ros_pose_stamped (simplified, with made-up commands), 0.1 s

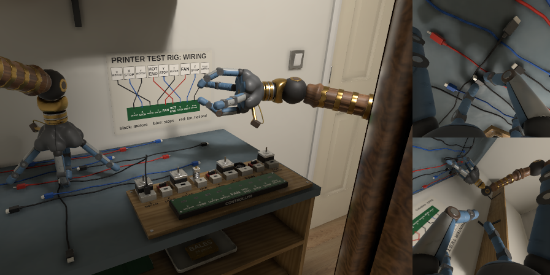R 583 -8 253, 33 94 0, 0 0 100, 24, tips 0 -22 179, 146 0 158, 0 22 179, -143 0 160. L 701 390 6, 0 0 -100, 98 -18 0, 22, tips 0 21 179, 146 0 158, 0 -21 179, -143 0 160. Base. Camera -176 386 451, 82 -44 -37, -47 -88 1
right_pose: {position: {x: 0.5834, y: -0.0077, z: 0.2527}, orientation: {x: 0.119, y: 0.697, z: 0.697, w: 0.120}}
right_gripper: {position: 0.0242}
right_thumb: {thumb_x: 0.0000, thumb_y: -0.0219, thumb_z: 0.1786}
right_index: {index_x: 0.1456, index_y: 0.0000, index_z: 0.1576}
right_middle: {middle_x: -0.0002, middle_y: 0.0219, middle_z: 0.1786}
right_ring: {ring_x: -0.1435, ring_y: 0.0000, ring_z: 0.1599}
left_pose: {position: {x: 0.7014, y: 0.3903, z: 0.0064}, orientation: {x: -0.769, y: -0.639, z: 0.000, w: 0.001}}
left_gripper: {position: 0.0224}
left_thumb: {thumb_x: 0.0000, thumb_y: 0.0210, thumb_z: 0.1790}
left_index: {index_x: 0.1458, index_y: 0.0000, index_z: 0.1577}
left_middle: {middle_x: 0.0004, middle_y: -0.0210, middle_z: 0.1790}
left_ring: {ring_x: -0.1434, ring_y: 0.0000, ring_z: 0.1599}
base: {forward: 0.0000, left: 0.0000, turn_left: 0.000}

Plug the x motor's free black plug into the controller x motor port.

right_pose: {position: {x: 0.5834, y: -0.0077, z: 0.2528}, orientation: {x: 0.119, y: 0.696, z: 0.698, w: 0.120}}
right_gripper: {position: 0.0243}
right_thumb: {thumb_x: 0.0000, thumb_y: -0.0220, thumb_z: 0.1787}
right_index: {index_x: 0.1452, index_y: 0.0000, index_z: 0.1580}
right_middle: {middle_x: -0.0002, middle_y: 0.0224, middle_z: 0.1785}
right_ring: {ring_x: -0.1467, ring_y: 0.0000, ring_z: 0.1570}
left_pose: {position: {x: 0.7012, y: 0.3903, z: 0.0053}, orientation: {x: -0.770, y: -0.639, z: 0.000, w: 0.001}}
left_gripper: {position: 0.0211}
left_thumb: {thumb_x: 0.0000, thumb_y: 0.0187, thumb_z: 0.1791}
left_index: {index_x: 0.1463, index_y: 0.0000, index_z: 0.1576}
left_middle: {middle_x: 0.0003, middle_y: -0.0186, middle_z: 0.1790}
left_ring: {ring_x: -0.1467, ring_y: 0.0000, ring_z: 0.1568}
base: {forward: 0.0000, left: 0.0001, turn_left: 0.000}
